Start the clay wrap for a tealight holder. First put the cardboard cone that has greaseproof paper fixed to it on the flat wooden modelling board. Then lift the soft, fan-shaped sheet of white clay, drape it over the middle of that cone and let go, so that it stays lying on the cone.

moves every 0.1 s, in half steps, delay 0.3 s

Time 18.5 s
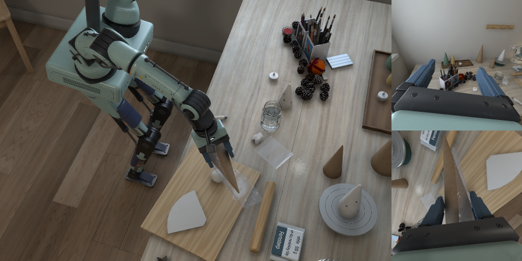C554 R509814454531594485410524463058e431744505 L532760642586508450450516415094e417717665

R491524491504498502500
hold
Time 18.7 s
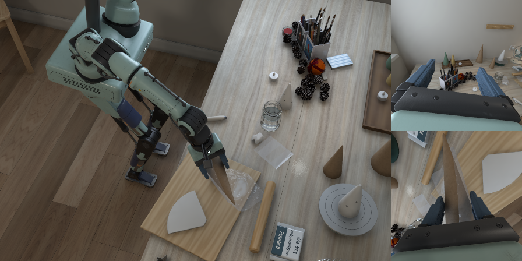C554 R506823450529595490411524462058e431749501 L532760642586508450450516415094e417717665

hold
R500500500
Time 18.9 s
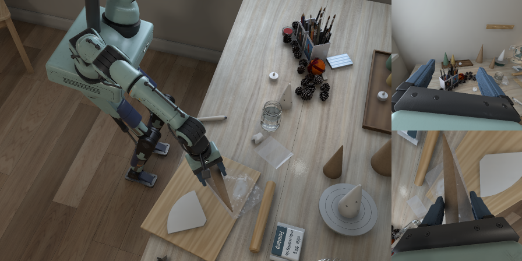C554 R504828448528596493411524461058e432753499 L532760641587508450450516415094e417717665

hold
hold
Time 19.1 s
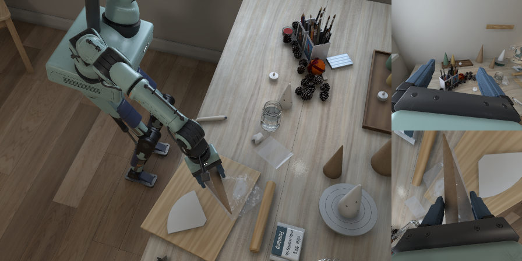C554 R503829448528596494411524461058e432754498 L532760642587508451450516415094e417717665

hold
hold
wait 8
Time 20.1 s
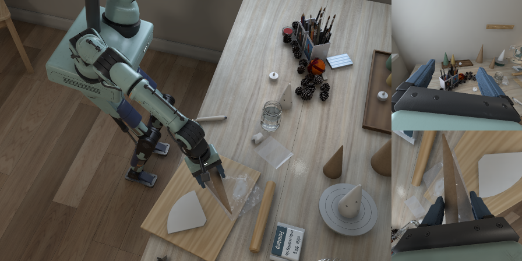C554 R503829448528596494411524461058e432754498 L532760642587508451450516415094e417717665

hold
hold
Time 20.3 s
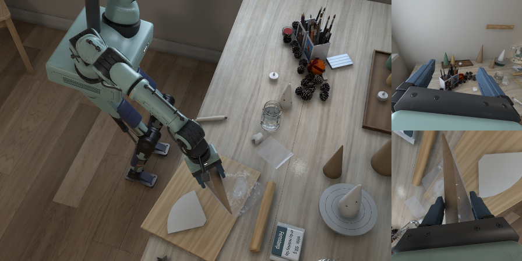C554 R503829448528596494411524461058e432754498 L532760642587508451450516415094e417717665

hold
hold
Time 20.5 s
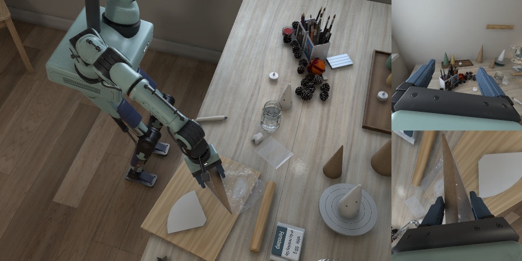C554 R503829448528596494411524461058e432754498 L532760642587508451450516415094e417717665

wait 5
R491516496504502502500
R484536492506504505500
R474560485510508507500
R471574483512508508500
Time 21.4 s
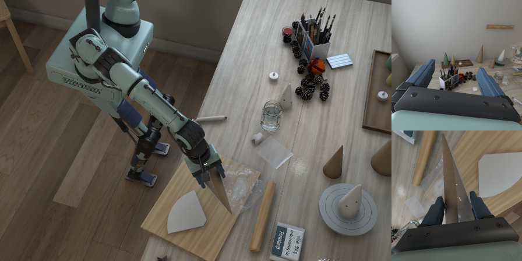C554 R503829448528596494411524461058e432754498 L532760642587508451450516415094e417717665

R474576485510508507500
R484568492
